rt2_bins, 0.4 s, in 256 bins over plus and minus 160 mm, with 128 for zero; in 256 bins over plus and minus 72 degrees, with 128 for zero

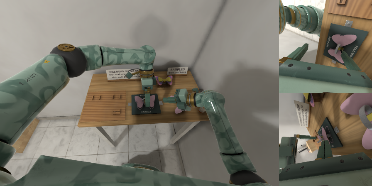R 472 -94 73, 27 78 -57, -20 -53 -82, 0. L 455 11 97, -45 -9 -89, 88 15 -46, 110. Base. Head 7 53. Camera 140 9 560, 60 7 -80, 12 -99 0

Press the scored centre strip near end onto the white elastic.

0 128 128 128 128 128 128 243 121 127 126 128 129 128 0 128 128 128 128 128
